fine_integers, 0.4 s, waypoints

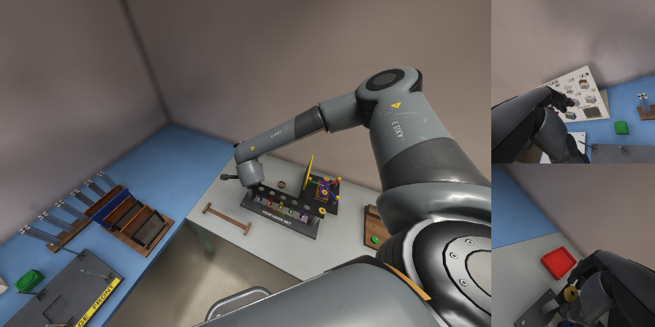R 520 -168 143, 2 -3 -100, 88 -47 3, 33, tips 17 22 123, 26 71 124, 6 72 124, -13 40 66. L 348 602 357, 0 0 -100, -23 -97 0, 96, tips 17 13 122, 29 -106 123, 6 -107 125, -18 -107 121. Base. Head -17 48. Camera 126 -23 720, 64 -20 -74, -30 -95 0
51967,-16825,14344,26637,16015,67,3323,1703,2197,12309,2576,7145,12440,560,7196,12429,-1313,4042,6645,34834,60229,35663,-31164,3663,32,9600,1687,1266,12195,2906,-10598,12349,560,-10691,12459,-1799,-10700,12100,0,0,0,-3016,8341

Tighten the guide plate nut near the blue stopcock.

51954,-16872,14484,26638,16014,70,2427,1703,2597,12309,2568,6653,12443,560,6602,12432,-1327,4072,6611,34823,60210,35680,-31164,3662,29,9600,1684,1264,12196,2906,-10597,12349,560,-10690,12459,-1799,-10703,12099,5,0,-6,-3022,8341
